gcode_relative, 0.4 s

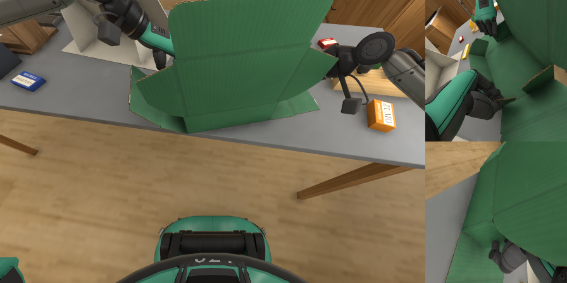R 527 -167 40, 34 7 -94, 8 99 11, 0, tips 18 37 106, 19 51 108, 6 45 62, -10 43 56, -22 42 51. L 543 101 79, -2 5 -100, -23 97 6, 0, tips 15 -39 124, 22 -50 125, 5 -53 124, -13 -55 120, -27 -49 109. Base. Head 0 47. Camera 189 0 392, 46 0 -89, 0 -100 0

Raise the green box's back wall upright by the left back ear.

T1 G91 G1 X0.5 Y-0.3 Z-0.7 A0.0 B0.0 C0.0 S0.2
T2 G91 G1 X-19.1 Y-11.6 Z-18.0 A-2.4 B11.5 C0.8 S0.0
T2 M100 (thumb) -0.1 -1.0 -1.0
T2 M100 (index) 0.2 -1.8 1.4
T2 M100 (middle) 0.1 -0.8 1.4
T2 M100 (ring) 0.6 -1.5 0.6
T2 M100 (little) 1.1 0.8 -0.9
